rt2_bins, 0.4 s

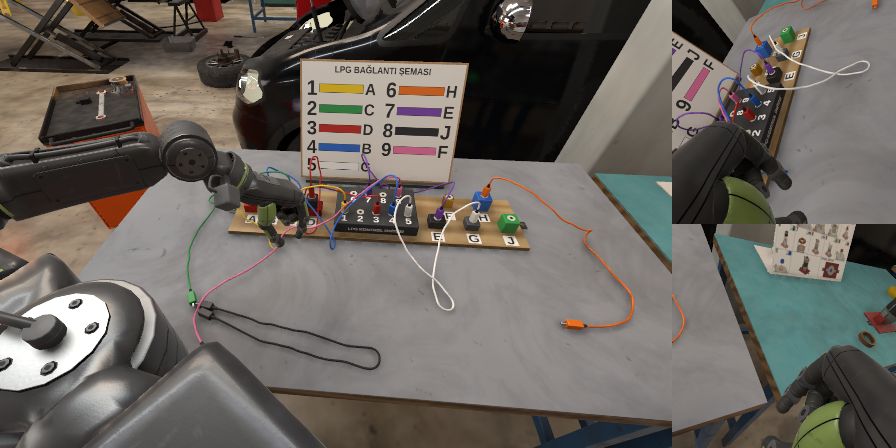R 493 -395 1037, 3 17 -98, 98 -17 0, 12, tips 15 28 124, 15 66 125, 6 44 74, -10 40 66, -21 39 60. L 322 353 964, -3 -12 -99, -93 36 -1, 11, tips 15 -28 124, 15 -65 125, 7 -43 74, -10 -40 66, -21 -39 59. Base. Head 39 45. Camera 83 51 1375, 55 44 -71, 63 -78 0

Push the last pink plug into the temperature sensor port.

0 128 128 128 128 128 128 224 128 128 128 128 128 128 128 128 128 128 128 128 128 128 128 56 147 122 83 149 97 225 128 128 128 128 128 128 128 128 128 128 128 128 128 128 128 128 128 128 128 128
